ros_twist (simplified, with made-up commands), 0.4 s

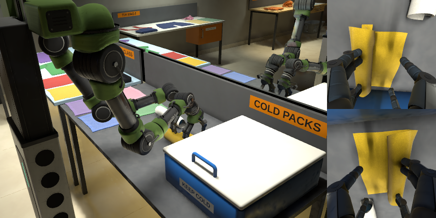R 609 -63 870, -1 0 -100, -100 0 1, 86, tips 0 -52 145, 12 51 146, -12 51 146. L 619 56 871, 0 0 -100, 100 -1 0, 85, tips 0 51 145, 12 -51 147, -12 -51 147. Base. Camera -263 -1050 1644, 52 74 -42, 81 -58 -4

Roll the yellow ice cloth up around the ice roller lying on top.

right_twist: {linear: {x: 0.039, y: 0.001, z: -0.002}, angular: {x: 0.00, y: 0.00, z: 0.00}}
right_gripper: {position: 0.085}
right_thumb: {thumb_x: 0.000, thumb_y: 0.000, thumb_z: 0.000}
right_index: {index_x: 0.000, index_y: 0.000, index_z: 0.000}
right_middle: {middle_x: 0.000, middle_y: 0.000, middle_z: 0.000}
left_twist: {linear: {x: 0.039, y: -0.002, z: -0.002}, angular: {x: 0.00, y: 0.00, z: 0.00}}
left_gripper: {position: 0.085}
left_thumb: {thumb_x: 0.000, thumb_y: 0.000, thumb_z: 0.000}
left_index: {index_x: 0.000, index_y: 0.000, index_z: 0.000}
left_middle: {middle_x: 0.000, middle_y: 0.000, middle_z: 0.000}
cmd_vel: {linear: {x: 0.000, y: 0.000}, angular: {z: 0.000}}
